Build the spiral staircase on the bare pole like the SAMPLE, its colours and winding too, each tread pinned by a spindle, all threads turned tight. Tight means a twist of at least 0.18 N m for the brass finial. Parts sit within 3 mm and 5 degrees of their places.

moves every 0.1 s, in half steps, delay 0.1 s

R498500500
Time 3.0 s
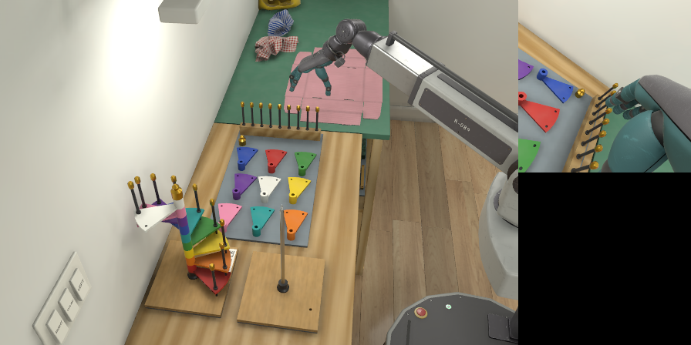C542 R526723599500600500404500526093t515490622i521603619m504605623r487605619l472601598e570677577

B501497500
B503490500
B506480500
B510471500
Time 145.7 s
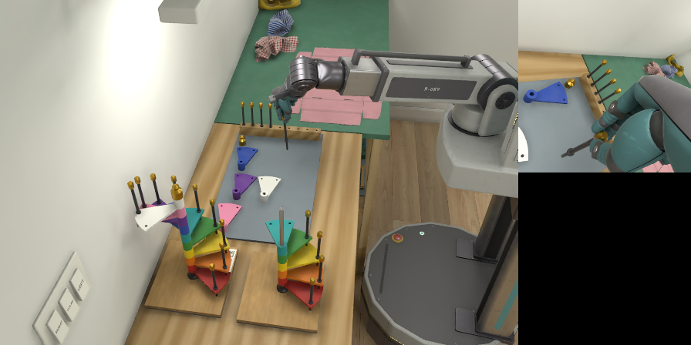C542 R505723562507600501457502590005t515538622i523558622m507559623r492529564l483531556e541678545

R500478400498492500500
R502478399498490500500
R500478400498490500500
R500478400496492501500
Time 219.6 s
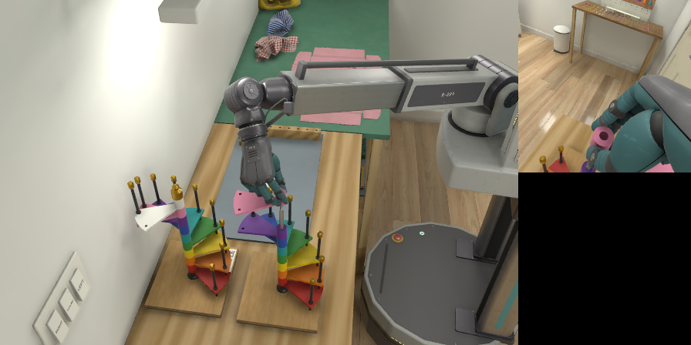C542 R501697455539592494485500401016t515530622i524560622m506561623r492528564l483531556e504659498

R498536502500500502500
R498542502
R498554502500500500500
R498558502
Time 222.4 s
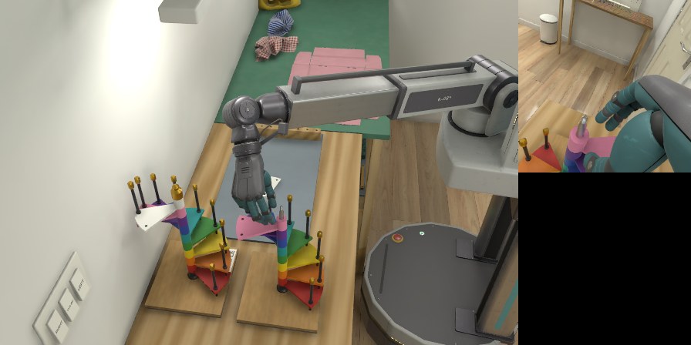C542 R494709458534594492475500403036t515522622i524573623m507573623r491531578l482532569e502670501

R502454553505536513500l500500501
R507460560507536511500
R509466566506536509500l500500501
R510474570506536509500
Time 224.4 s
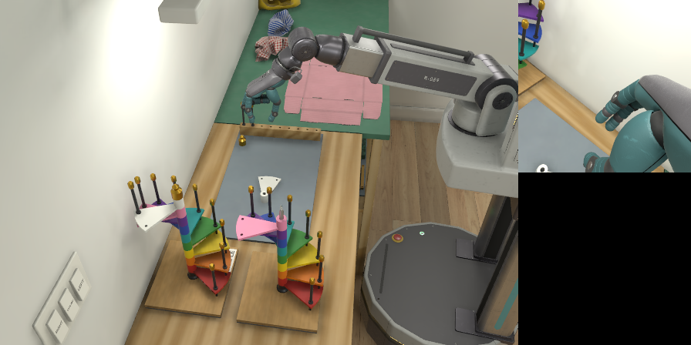C542 R489709546500599488400501509036t515522622i524573623m507573623r492531578l482532570e540666556

R476536604503538497500
R478534603503538497500
R478534603502538500500
R480536603504538499500
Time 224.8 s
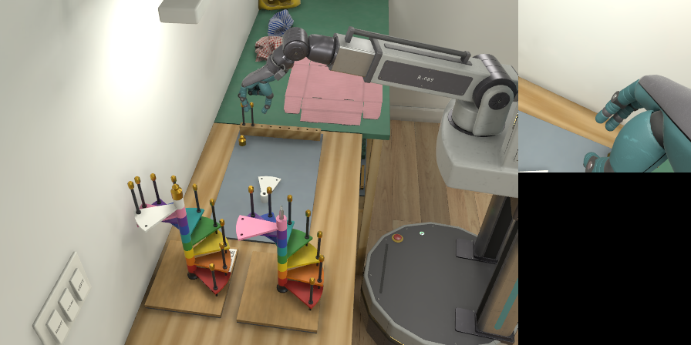C542 R485715565498599489406502533036t515522622i524573623m507573623r492531578l482532570e537672567

R482534601503538497500
R483534598503538497500
R485534596503538497500
R486534593503538497500
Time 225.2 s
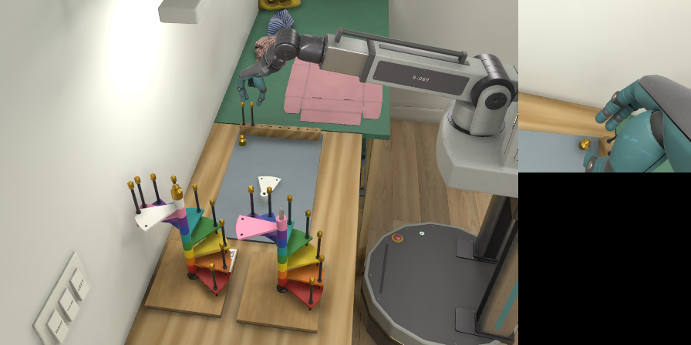C542 R481723590496600491421502561036t515522622i524573623m507573623r492531578l482532570e532677578

R490532591503538497500
R492534584503538495500
R493536577503538495500
R496538573503538495500
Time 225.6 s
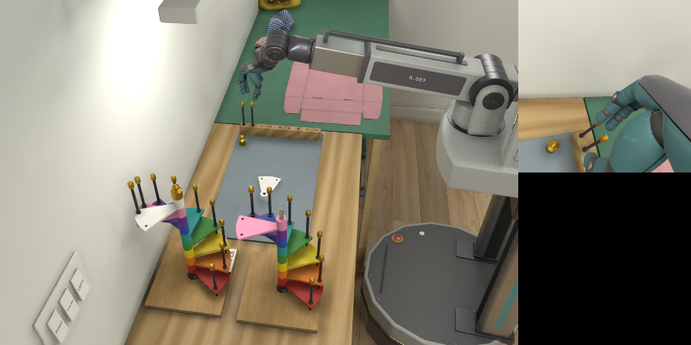C542 R479730608496600494442503581036t515522622i524573623m507573623r492531578l482532570e526682587

R498542562503538495500
R499546549503538493500
R500544535503532493500
R500536518503524495500
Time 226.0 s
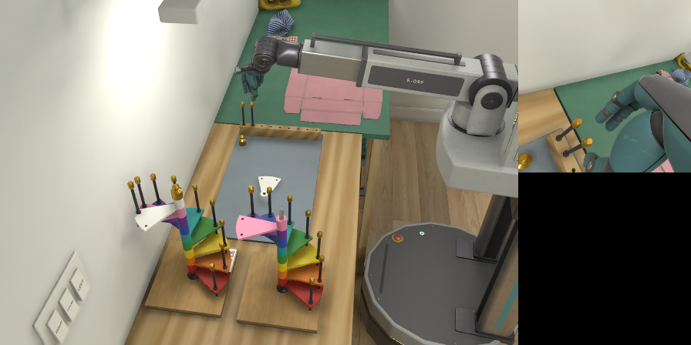C542 R479739620499600496467503594036t515522622i524573623m507573623r492531578l482532570e518689593

R500526508502516498500
R498512502
hold
hold
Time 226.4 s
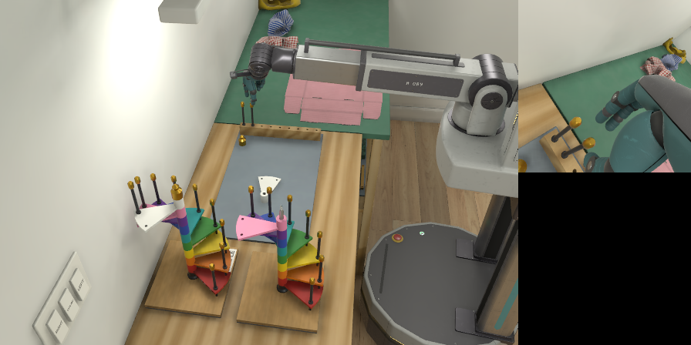C542 R479743622500600497476503597036t515522622i524573623m507573623r492531578l482532570e514694594

R500500502
hold
hold
R500502502
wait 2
R500500500
hold
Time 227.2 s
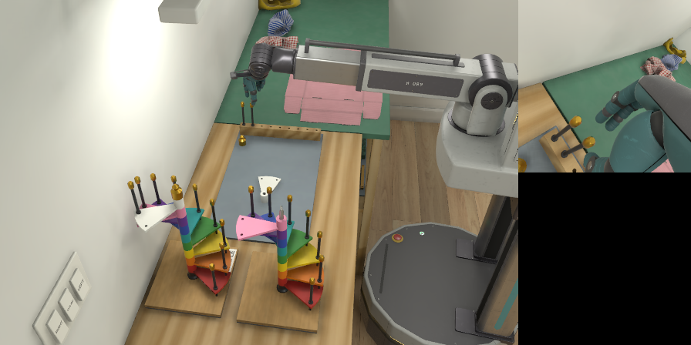C542 R479744622500600497476503597036t515522622i524573623m507573623r492531578l482532570e515694594

Rt500501500m500499500
R498512502500500498500t500505500i500497500m500495500
R498524502t500508500i500494500
R498528502t500504500i500491500m500495500
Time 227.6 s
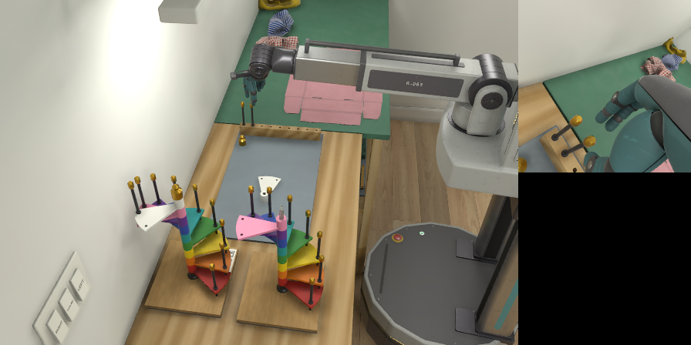C542 R479744622500600497476503597035t515523622i524573623m507573623r492531578l482532570e514695594

R500524502t500504500i500494500m500495500
R500518500t500503500m500495500
R498512500i500498500
Rt500502499i499500500
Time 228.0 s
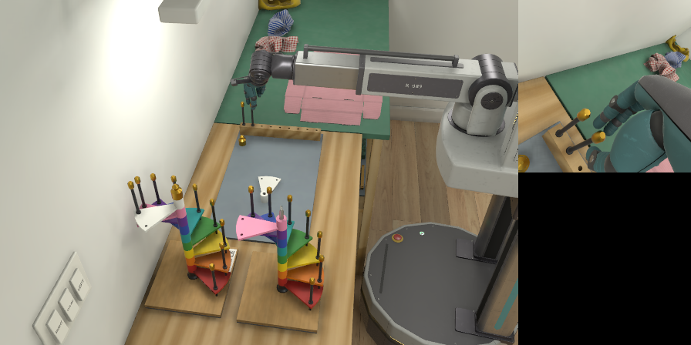C542 R479750622501600497476503597020t515529622i524565623m507565623r492531578l482532570e514699594

Rt500507498i499497500m500496499r500499497l501500498
R500500502t500501500i500499500m499500500r500500499l500500501
Rt500502500m500498500l500500501
Rt500497501m500502500r500500501
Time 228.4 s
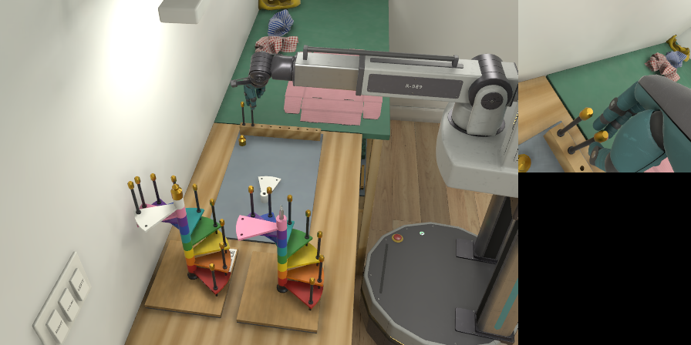C542 R479751622501600497476503597013t515534621i523562623m506561622r492531577l482532569e514700594

Rt500499501m500499500
Rt500502501i500497500m500496500
Rt500504501
Rt500505500m500496500
Rt500505499i500497499m500495500
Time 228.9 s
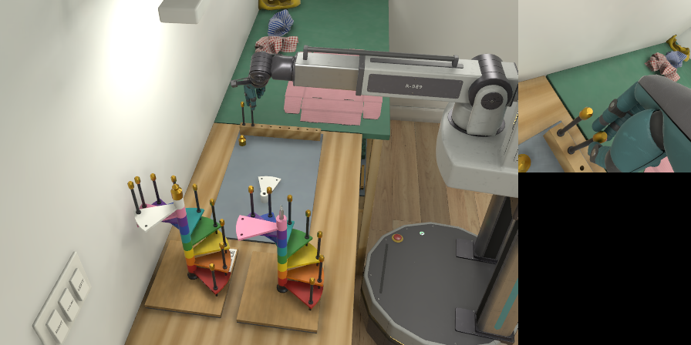C542 R479751622501600497476503597010t515534622i524561622m506559623r492531578l482532570e514700594

Rt500501499i500496499
Rt500502499i500501500m500500499
Rt500507498i499499500m500499499r500500498l501500499
Rt501513496i499497500m500497498r500499496l501499497
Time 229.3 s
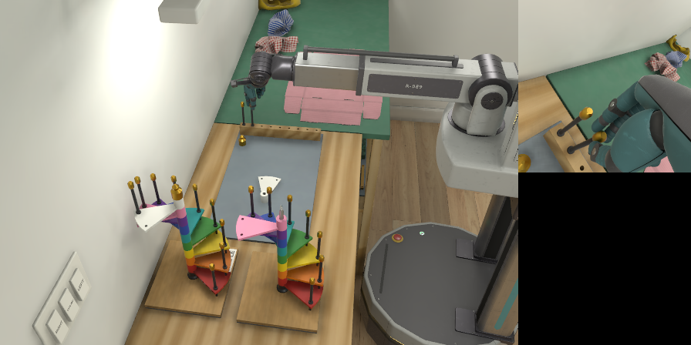C542 R479751622501600497476503597007t515536622i524560622m506557623r492531578l482532570e514700594

Rt501513495i499494498m499494497l502499496
Ri499493498m499493497r500499496l502499496
Ri499492498r500499496l502500496
Rt501510496r500499496l501499496
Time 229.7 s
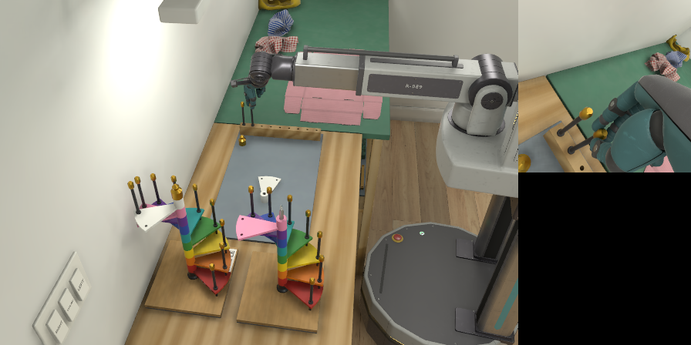C542 R479751622501600497476503597003t516539621i524560622m506555622r492530574l483531566e514700594

Rm500497499r500499496l501499496
Rr500499496l501499496
Rt500507498i499495499m501500500r500499496
Rr500499496
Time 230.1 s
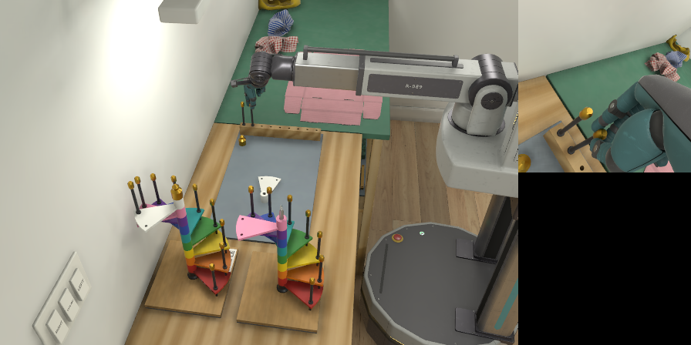C542 R479751622501600497476503597003t515539621i524559622m506554622r492529570l484530560e514700594

Rr500499496l500501499
Rr500500496
R500498502
R500482502t501508497i498494499l500501499
R500462502m500498499r500500497
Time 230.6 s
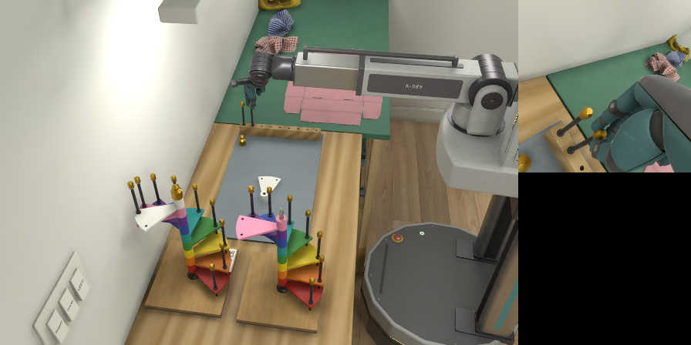C542 R479750622501600497476503597004t515539622i524559622m506555622r492528566l483530558e514700594

R499448494500496498500
R500440484502492498500t501509496r500501498
R502442456502488498500i499493498
R504448429500486498500r499501498
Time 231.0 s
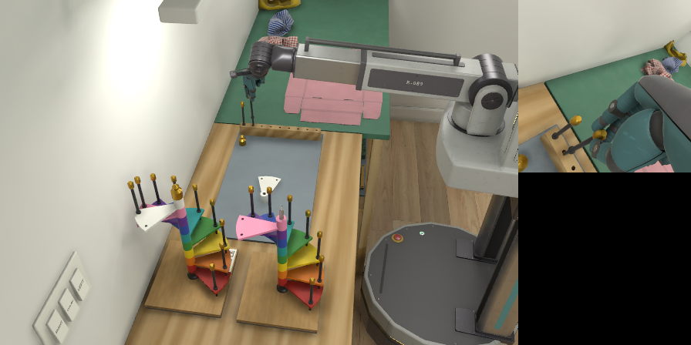C542 R479740620501600498473503596003t515539622i524559622m506554622r492528564l483531557e515691592

R503456413500486498500t501510496i498492498m500498499
R501462407500486498500t501511496m500497499
R497466406500486500500i498491498
R495468407500486500500
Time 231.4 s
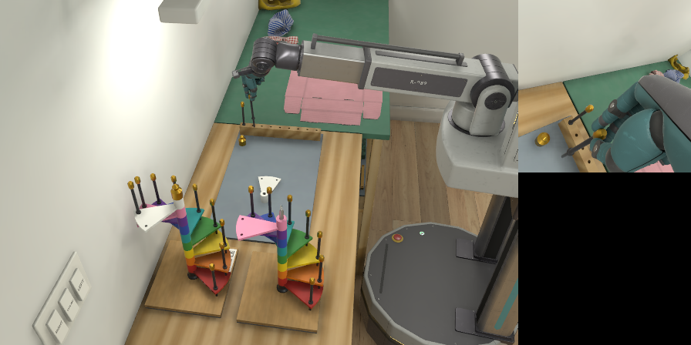C542 R480730602503600498463502593003t515539621i524560622m506554622r492529564l483531556e517683578

R493468405498486500500
R491468406498486500500
R491470406498486500500
R489470406497486503500
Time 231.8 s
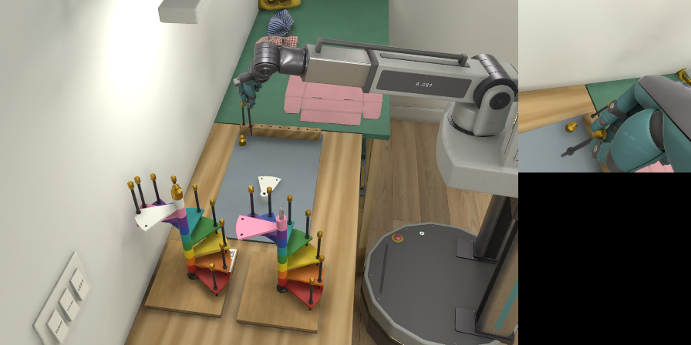C542 R479723581503600499453502588003t515539622i524559622m506554622r492529564l483531556e518677561

R487470407497486503500
R485472407497486503500
R485470407497486503500
R485470409497486503500
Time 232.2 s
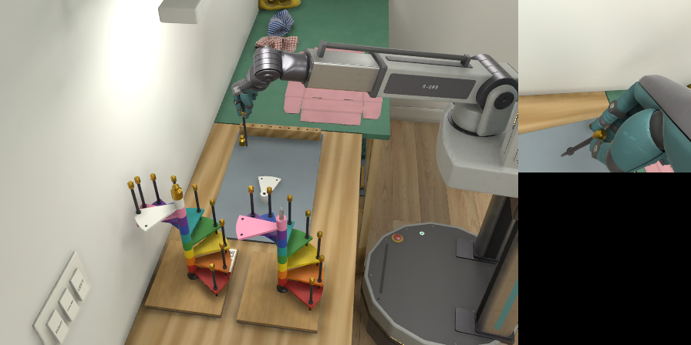C542 R476716560501600498444502583003t515539622i524559622m506554622r492529564l483531556e518671545

R485470409497486503500
R485470409497486503500
R485468409497486503500
R487466407497484503500
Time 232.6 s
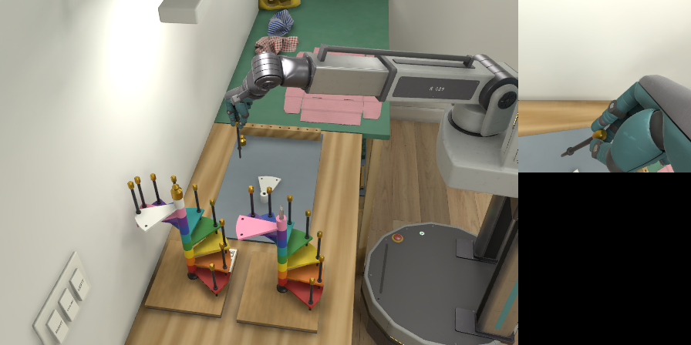C542 R473710539499600497436502577003t515539622i524559622m506554622r492529564l483531556e517665530

R489466406497484503500
R493468407496486501500
R496468409496486501500
R498466408497486503500
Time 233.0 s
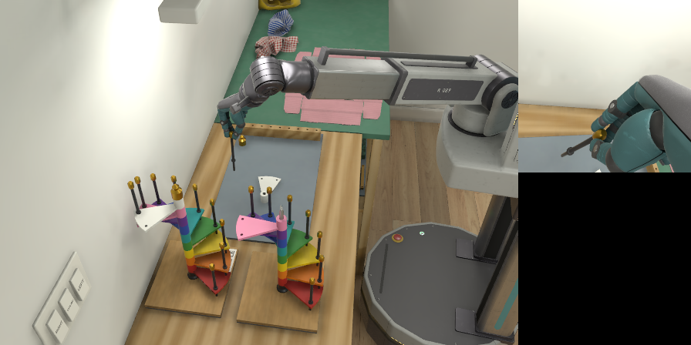C542 R471702518498600495428502569003t515539622i524559622m506554622r492529564l483531556e516659514

R501466407496486501500
R506466408498486500500
R510468408500486500500
R512468407500486500500t502512496m500498500
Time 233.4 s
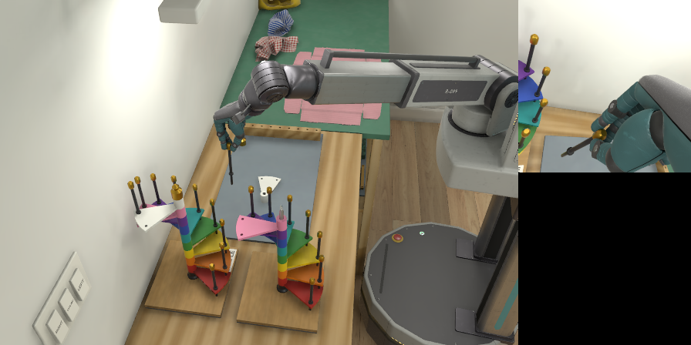C542 R471695497498600493421503561003t515539622i524559622m506554622r492529564l483531556e517652499

R514468409500488498500
R518470408500488498500
R522476409502486498500
R525480412503484497500
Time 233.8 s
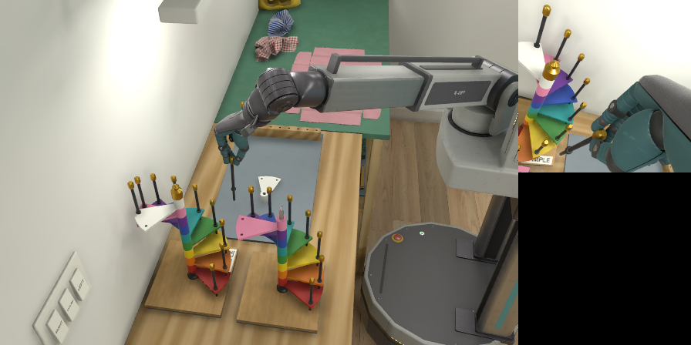C542 R475688476499600494415503553003t516539622i524559622m507554623r492529564l483531556e520646482

R518492434505486497500
R512502460505490497500
R504506483502494498500
hold
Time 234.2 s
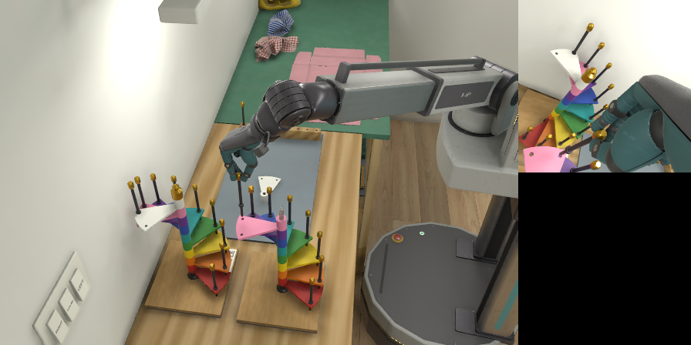C542 R479686462502600498411503546003t516539622i524559622m507554623r492529564l483531556e523644469

hold
R499498504500500500500
R499500504
R498504509
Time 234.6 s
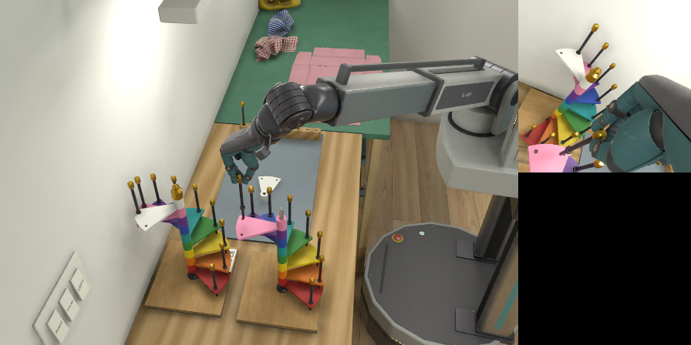C542 R479687460502600498410503544003t516539622i524559622m507554623r492529564l483531556e523644469

R497508513
R495510513
R495508513
R496504509
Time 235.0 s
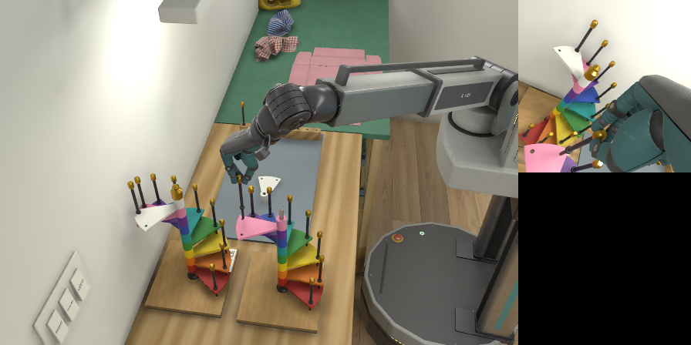C542 R479689462502600498410503544003t516539622i524559622m507554623r492529564l483531556e523645470

R499502504
hold
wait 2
R499498504
Rt503511495i497491497m499498498
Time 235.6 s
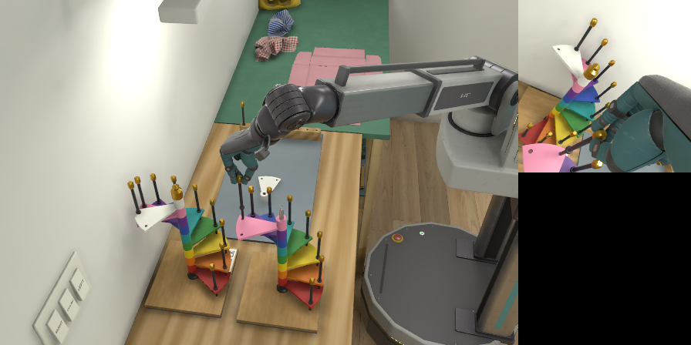C542 R479689463502600498410503544003t516539622i524559622m507554623r492529564l483531556e523646471

R497498505
R497498505
Rt501507498i499492498m501501501
hold
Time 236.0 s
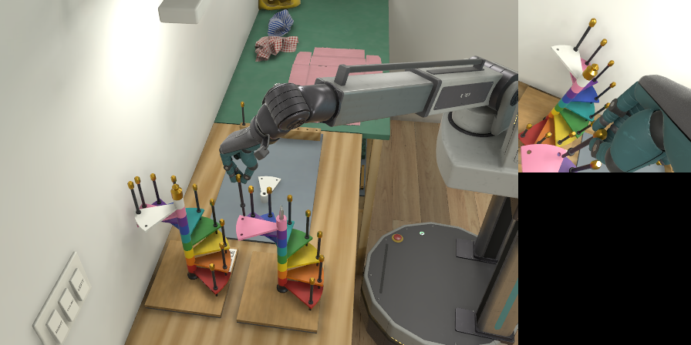C542 R479689463502600498410503544003t516539621i523560622m506554621r492529564l483531556e523646471

hold
R495500497
R492500494
R495500495
